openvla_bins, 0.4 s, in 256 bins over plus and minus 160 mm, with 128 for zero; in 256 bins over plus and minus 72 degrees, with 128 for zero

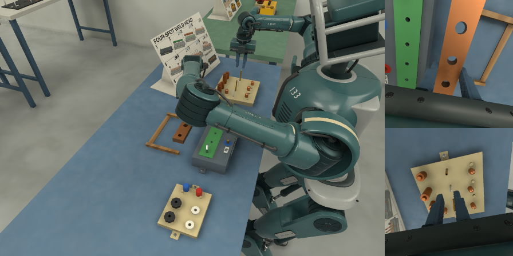R 232 -305 1229, 1 73 68, 94 22 -25, 20. L 0 -55 982, 0 74 67, -94 -23 25, 40. Base. Camera 736, -1 -74 -68

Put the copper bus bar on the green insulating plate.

128 128 128 128 128 128 46 163 124 115 128 128 128 69 128 128 128
